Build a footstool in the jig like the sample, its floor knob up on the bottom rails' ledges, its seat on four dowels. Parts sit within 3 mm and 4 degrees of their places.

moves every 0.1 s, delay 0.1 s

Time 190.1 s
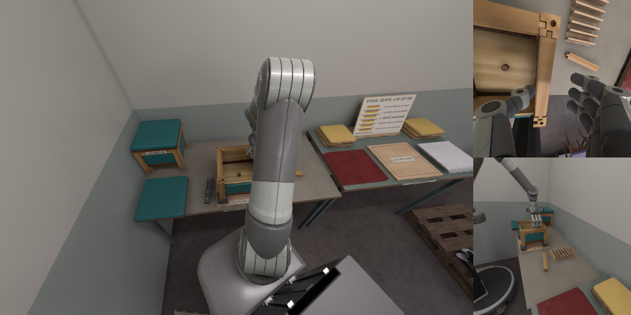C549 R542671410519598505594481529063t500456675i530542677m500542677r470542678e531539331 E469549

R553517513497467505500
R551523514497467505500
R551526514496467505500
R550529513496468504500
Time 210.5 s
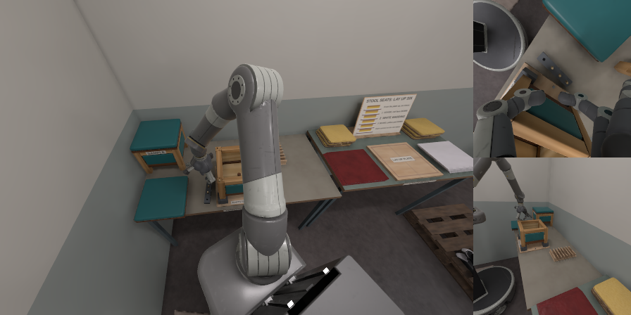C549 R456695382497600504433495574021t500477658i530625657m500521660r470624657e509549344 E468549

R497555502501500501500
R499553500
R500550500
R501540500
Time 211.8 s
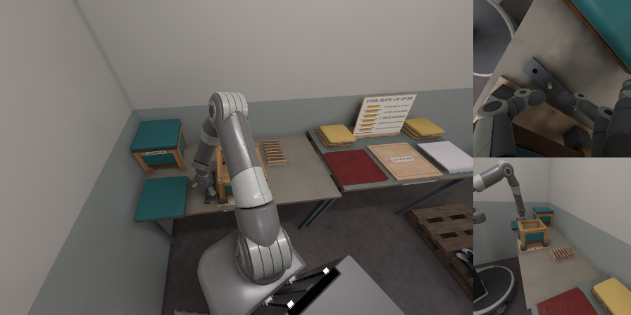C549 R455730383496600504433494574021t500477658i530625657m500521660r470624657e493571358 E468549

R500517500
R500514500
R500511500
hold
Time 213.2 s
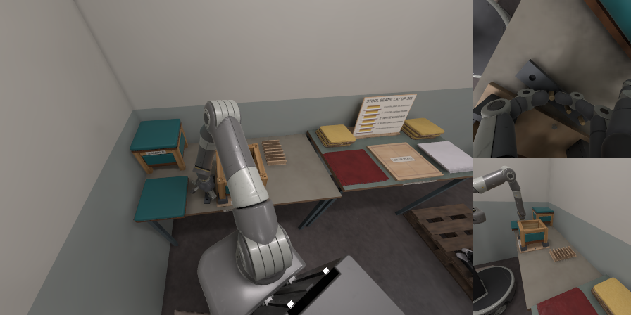C549 R455737383496600505433494574008t500483658i530625657m500513660r470624657e489576360 E468549

Rt500505497i500498502m500490494r500497503
Rt500511492i500495505m500480486r500493506
Rt500516489i500492507m500474481
Ri500492507m500476483r500492506
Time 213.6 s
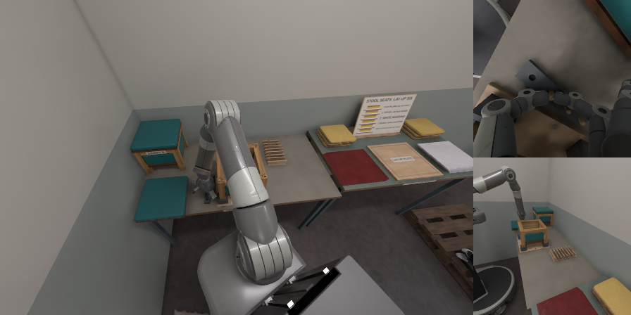C549 R455737383496600505433494574004t500484656i530620661m500511658r470619662e489576360 E468549

Rt500516491i500492506m500475484r500492506
Ri500492506r500492506
Rt500516491i500493505r500492505
Ri500493505m500474483r500492505
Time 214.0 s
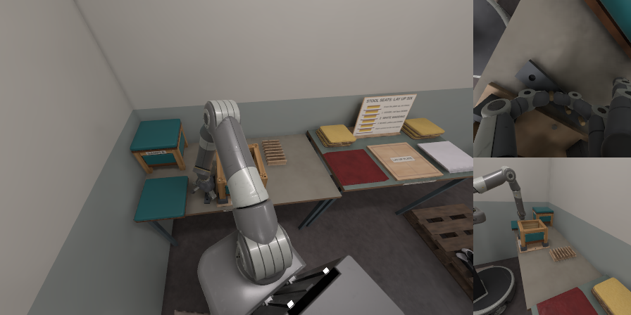C549 R455737383496600505433494574003t500484656i530612667m500511659r470611667e489576360 E468549

Ri500496503r500492505
Ri500498501r500492505
R500498500r500492504
R500491500
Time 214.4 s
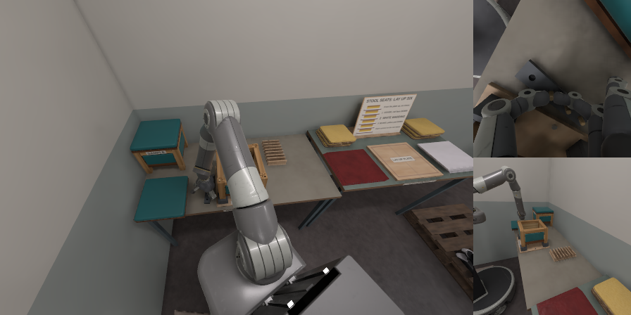C549 R455736383496600505433494574003t500484657i530604673m500511659r470601674e489576360 E468549

R500480500
R500467500i500505497r500496501
R500457500
R500448500e530467485
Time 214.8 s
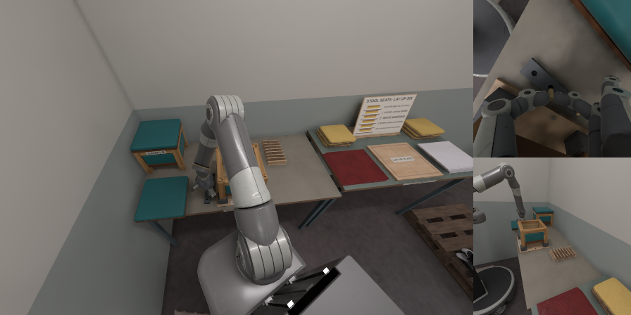C549 R455723383496600505433494574003t500484657i530605672m500511659r470595676e495566355 E468549

R501443502
R503442508
R505443514t500518489m500474481
R508447524
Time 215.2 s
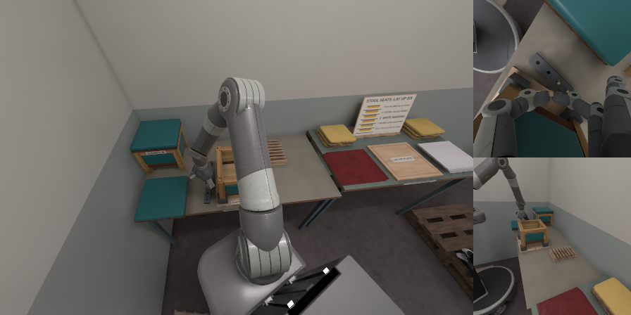C549 R455701385496600506433493574002t500484657i530607671m500510660r470594676e508551346 E468549

R511452534499499500500
R514460543499498500500
R516468549499498500500
R517475553499498500500
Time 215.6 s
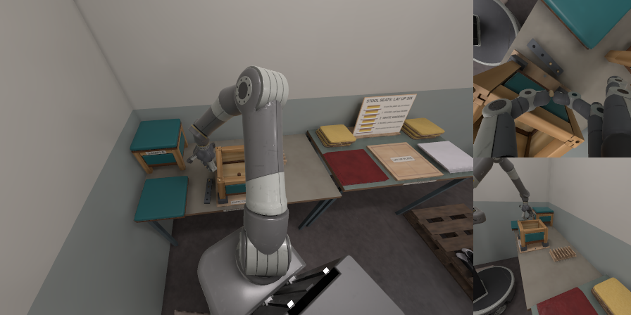C549 R461681401496600505432494573002t500485657i530607671m500510660r470594676e518548344 E468549

R518480554500498500500e513516516
R518484554500498500500
R517489550500498500500
R512503535
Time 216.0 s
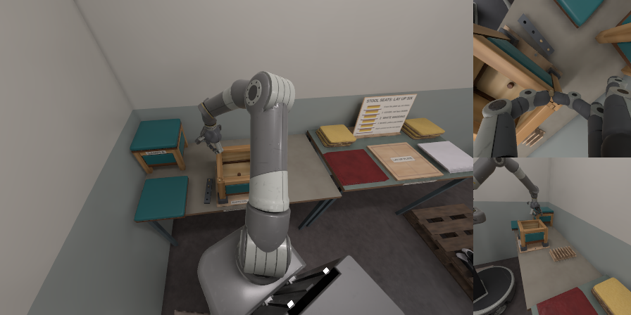C549 R469672424495600504429494570002t500485657i530607671m500510660r470594676e522557352 E468549

R506514518
R502512506
R500504501
hold
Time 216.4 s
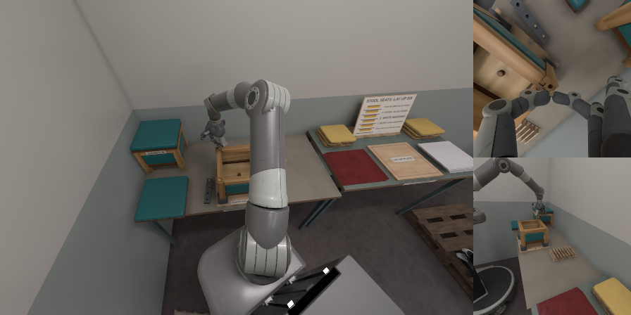C549 R471676431495600504429494570002t500485657i530607671m500510660r470594676e522561355 E468549

hold
R500505498497500506500
R501510497493499511500
R503509499495500509500
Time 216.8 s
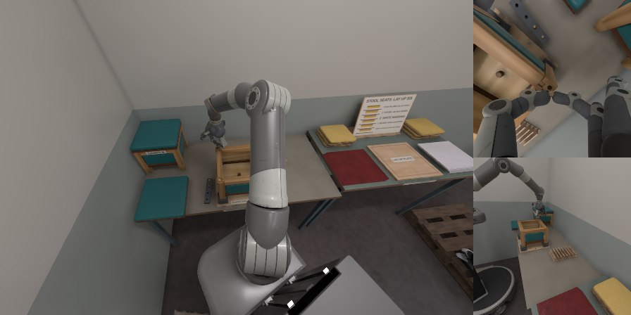C549 R471677431490599501429492570002t500485657i530607671m500510660r470594676e527564357 E469549

R501505501
R498503500
R500503500
R502504501
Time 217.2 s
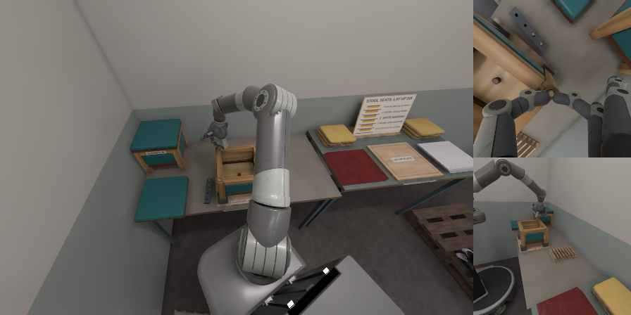C549 R471680431484599498429490570002t500485657i530607671m500510660r470594676e528565358 E469549

R501504500
R500505500
R500506500
hold
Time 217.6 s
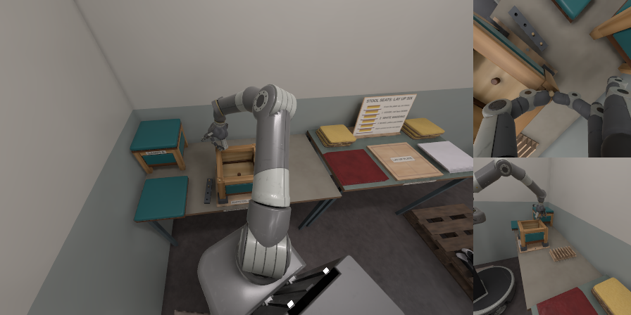C549 R471681431484599498430490570002t500485657i530607671m500511660r470594676e528566359 E469549

R500506500499500500500
hold
hold
R501500500
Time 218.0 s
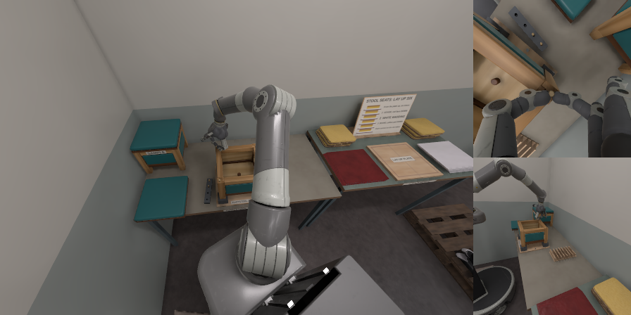C549 R471681431484599498430490570003t500485657i530607671m500511660r470594676e528566359 E468549

R501494500
R500491500
R500490499
hold
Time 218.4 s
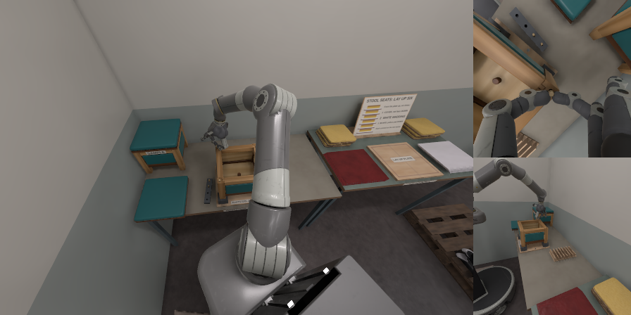C549 R471678431484599497430491570002t500485657i530607671m500510660r470594676e528564357 E468549

R500499500
hold
R500499500
R499500500500500499500
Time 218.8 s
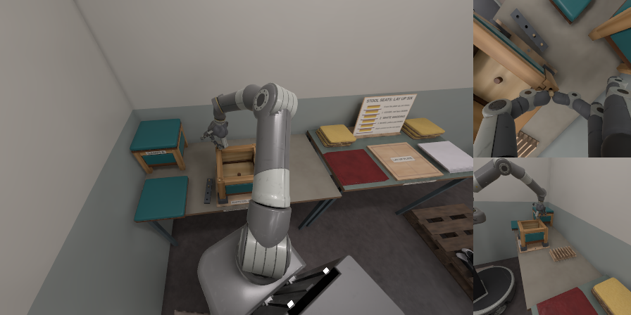C549 R471677430484599497430491570002t500485657i530607671m500510660r470594676e528564357 E468549

R499501501502500495500
R499501501505500490500
R498501500506499488500
R498501500505499488500
